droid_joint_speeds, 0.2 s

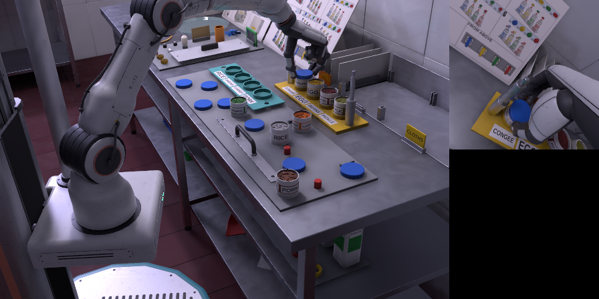R joints -45 35 69 -33 49 21, 629 530 72, 0 0 -100, 92 38 0, 50, tips 21 30 177, 34 102 178, 9 102 177, -14 60 81, -31 58 74. Torso joints 324. Camera 378 -976 722, -1 85 -53, 100 -2 -5

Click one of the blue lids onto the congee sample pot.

[0.00, 0.00, 0.05, -0.01, -0.05, 0.04, 0.75, 0.005, 0.036, -0.015, -0.004, -0.016, -0.005, 0.000, -0.017, -0.006, 0.001, 0.007, -0.009, 0.002, 0.006, -0.010, -0.001]
